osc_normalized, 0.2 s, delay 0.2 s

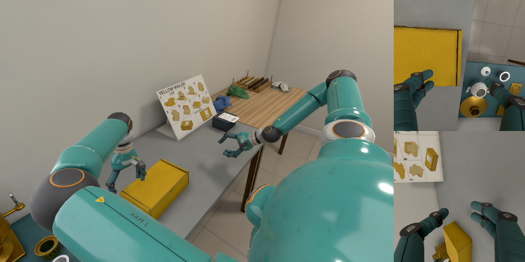R 471 -346 101, 80 17 -57, -57 -7 -82, 41, tips 0 -29 145, 12 29 147, -12 29 146. L 577 107 143, -2 9 -100, -11 99 9, 96, tips 0 57 146, 12 -56 146, -12 -56 147. Base. Camera 91 332 679, 53 -65 -54, -77 -64 2

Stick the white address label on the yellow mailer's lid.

[0.051, -0.270, -0.002, 0.003, -0.085, -0.035, 0.45, 0.000, 0.019, -0.005, 0.000, -0.013, -0.003, 0.000, -0.015, -0.003, 0.002, -0.001, 0.001, 0.000, 0.000, 0.000, -0.52, 0.000, 0.000, 0.000, 0.000, 0.000, 0.000, 0.000, 0.000, 0.000, 0.000, 0.000, 0.000]
